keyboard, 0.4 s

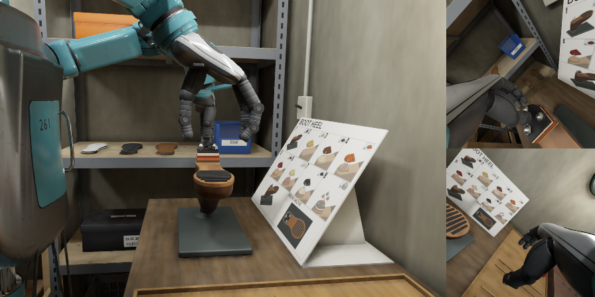R -9 47 484, 0 100 0, 99 0 14, 69, tips 15 5 124, 21 89 126, 4 89 125. L -41 109 850, 0 100 0, 4 0 -100, 18, tips 15 -31 125, 24 -64 125, 6 -63 125. Base. Camera 314, 0 15 99, 100 -2 0

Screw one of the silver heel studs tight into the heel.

L> f4 q7 x9 thumb 0 4 1 index 0 5 0 middle 0 5 0
